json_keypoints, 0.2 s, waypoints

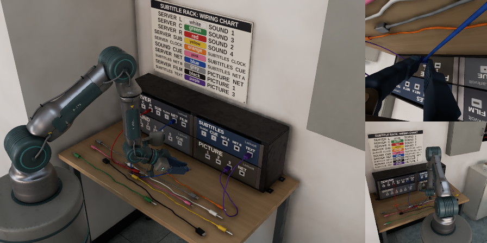R 524 -323 80, 62 -57 -54, 72 69 10, 15. Base. Camera -738 -980 1170, 76 40 -52, 46 -89 -1
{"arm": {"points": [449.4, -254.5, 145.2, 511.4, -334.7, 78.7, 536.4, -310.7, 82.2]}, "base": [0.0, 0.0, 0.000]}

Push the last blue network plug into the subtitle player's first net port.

{"arm": {"points": [440.5, -347.1, 216.4, 525.7, -401.8, 150.4, 539.5, -377.0, 153.9]}, "base": [0.4, -0.5, 0.000]}
